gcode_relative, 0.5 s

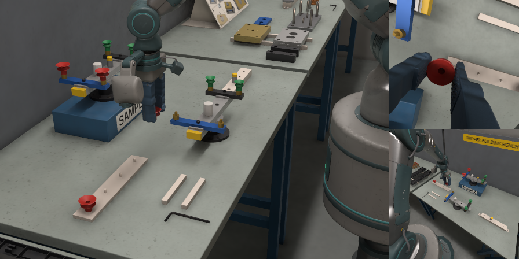R 589 191 143, 1 -3 -100, 1 100 -3, 36. Base. Camera 52 1275 744, 32 -82 -47, -93 -35 -1

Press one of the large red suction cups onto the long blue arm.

G91 G1 X-20.8 Y-77.6 Z-7.6 A-0.9 B-0.2 C0.0 S22.7
